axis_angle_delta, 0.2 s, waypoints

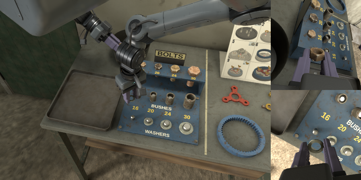R 173 -68 141, 0 0 -100, 97 -24 0, 29. L 310 128 177, 23 -82 -53, -83 -44 33, 23. Base. Camera -185 -409 804, 46 42 -78, 67 -74 1

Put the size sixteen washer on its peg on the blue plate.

right position: -0.6 -1.2 -5.5; rotation: 0.51 -0.86 0.09 0.2; gripper: 0.0
left position: 1.7 1.0 -0.6; rotation: 0.66 0.66 0.37 16.4; gripper: 0.0
base: 0.0 0.0 0.0
